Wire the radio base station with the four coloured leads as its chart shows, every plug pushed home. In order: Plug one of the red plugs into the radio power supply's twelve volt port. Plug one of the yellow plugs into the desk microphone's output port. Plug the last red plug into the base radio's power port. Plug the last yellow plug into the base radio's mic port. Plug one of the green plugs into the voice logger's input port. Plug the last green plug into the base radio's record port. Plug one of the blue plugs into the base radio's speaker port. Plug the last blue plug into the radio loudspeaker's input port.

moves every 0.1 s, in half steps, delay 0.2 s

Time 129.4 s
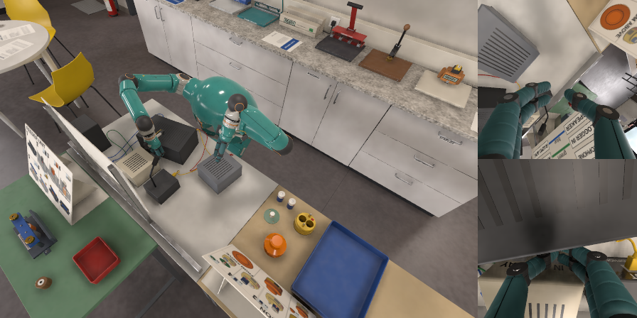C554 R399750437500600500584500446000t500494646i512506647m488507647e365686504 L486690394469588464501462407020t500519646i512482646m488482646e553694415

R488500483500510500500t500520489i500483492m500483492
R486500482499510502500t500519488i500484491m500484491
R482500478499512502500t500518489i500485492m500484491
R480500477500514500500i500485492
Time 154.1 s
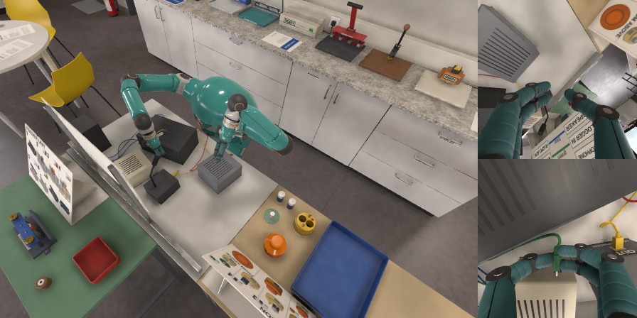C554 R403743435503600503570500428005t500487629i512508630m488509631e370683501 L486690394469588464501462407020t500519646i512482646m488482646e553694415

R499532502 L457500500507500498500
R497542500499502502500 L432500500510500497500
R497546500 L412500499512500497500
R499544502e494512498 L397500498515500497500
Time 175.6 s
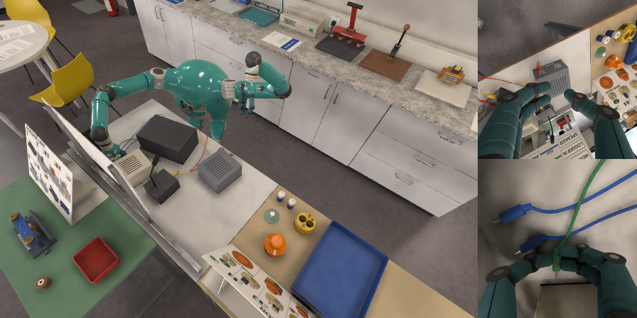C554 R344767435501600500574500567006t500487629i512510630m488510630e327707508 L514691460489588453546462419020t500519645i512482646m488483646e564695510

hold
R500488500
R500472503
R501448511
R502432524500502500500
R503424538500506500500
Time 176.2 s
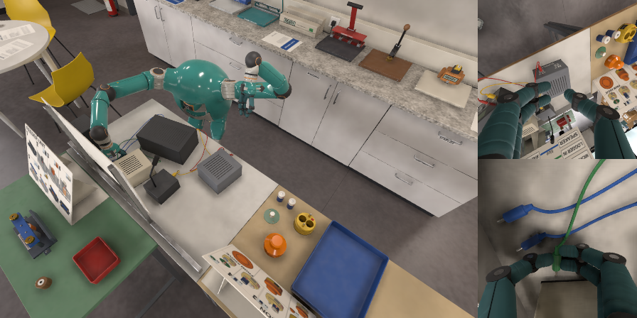C554 R344763435501600500574499567006t500487629i512510630m488510631e327705509 L514691460489588453546462419020t500519645i512482646m488483646e564695510

R505424549500508500500e480458535
R507424556500510500500
R508428562500512500500
R507436569500516500500
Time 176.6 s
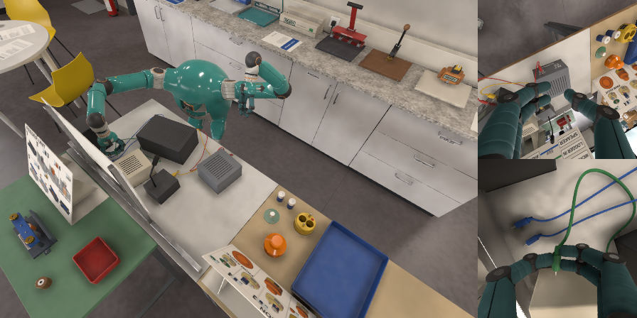C554 R345747444500600499577500564006t500487629i512510630m488510631e323697517 L514691460489588453546462419020t500519645i512482646m488483646e564695510

R508442575501520498500
R508450580501522498500
R510456584503524500500e476478557
R512464585503524500500
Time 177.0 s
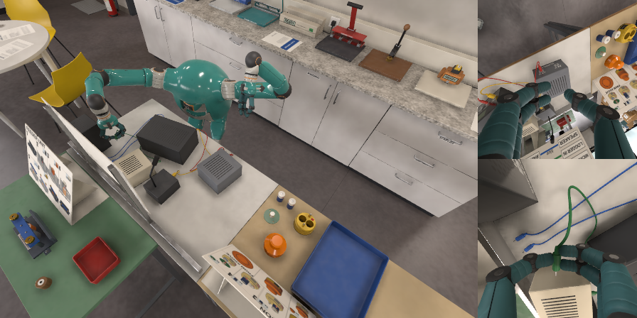C554 R347733459500600499585500553006t500487629i512510630m488510631e316692528 L514691460489588453546462419020t500519645i512482646m488483646e564695510

R515468588500526500500
R522478588502528501500
R531490587502530501500
R539506584503530502500
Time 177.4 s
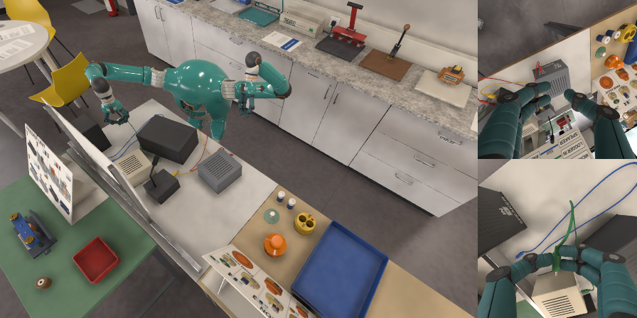C554 R349725478500600498593501537006t500487629i512510630m488510631e311689540 L514691460489588453546462419020t500519645i512482646m488483646e564695510

R547518580505530507500
R549524571505528507500e502488514
R546526561505526504500
R541524552505522504500
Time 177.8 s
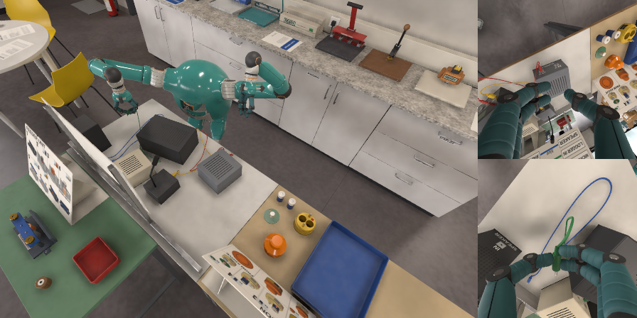C554 R358727495495600500599505515006t500487629i512510630m488510631e310689546 L514691460489588453546462419020t500519645i512482646m488483646e564695510

R532520543505518504500
R519510525503510500500
R507504508501504498500
hold
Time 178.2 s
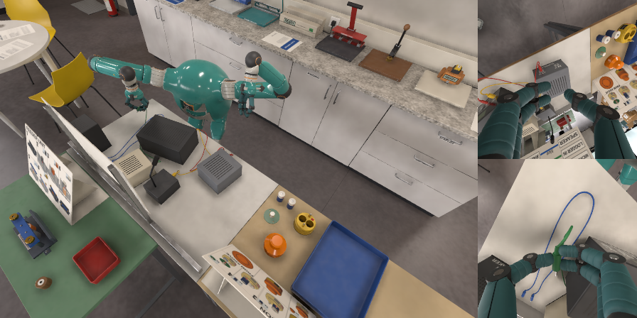C554 R366732506492600503600508500006t500487629i512510630m488510631e310687547 L514691460489588453546462419020t500519645i512482646m488483646e564695510

hold
hold
hold
hold
hold
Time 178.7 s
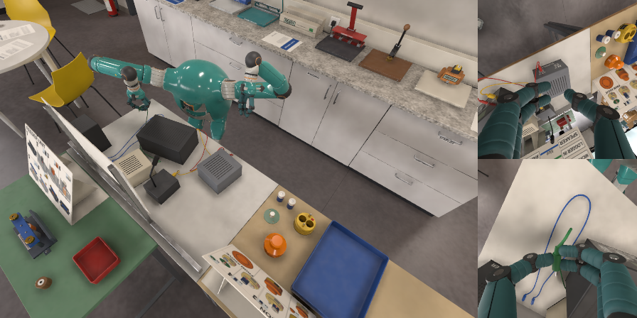C554 R366732506493600504600507500006t500487629i512510630m488510631e310687547 L514691460489588453546462419020t500519645i512482646m488483646e564695510

hold
hold
hold
hold
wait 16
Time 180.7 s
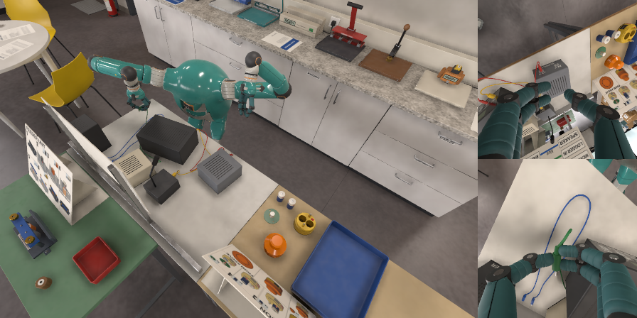C554 R366732506493600504600507500006t500487629i512510630m488510631e310687547 L514691460489588453546462419020t500519645i512482646m488483646e564695510

hold
hold
hold
hold
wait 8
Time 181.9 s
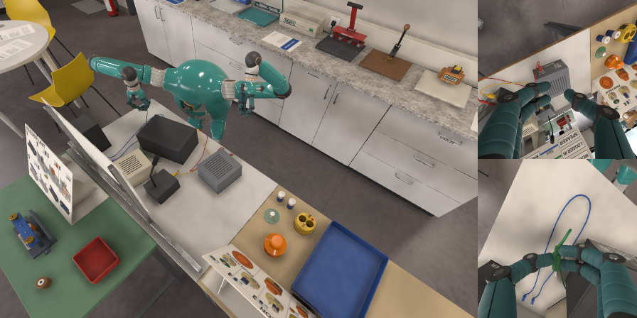C554 R366732506493600504600507500006t500487629i512510630m488510631e310687547 L514691460489588453546462419020t500519645i512482646m488483646e564695510

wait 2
R519506508502506501500
R540516516502514501500
R554522522503516502500
R560522524503518502500
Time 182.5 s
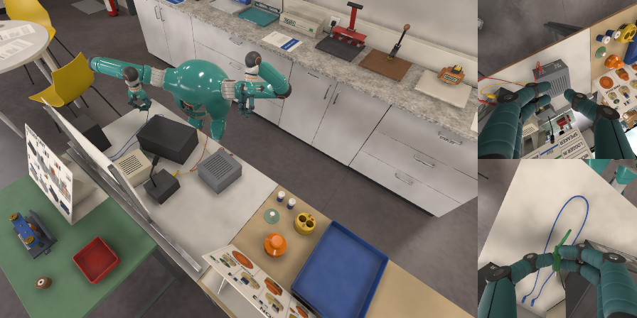C554 R370733508493600505600508495006t500487629i512510630m488510631e312686544 L514691460489588453546462419020t500519645i512482646m488483646e564695510

R561526522503518502500
R560528521502518501500
R558534517500518500500
R555538510498516496500
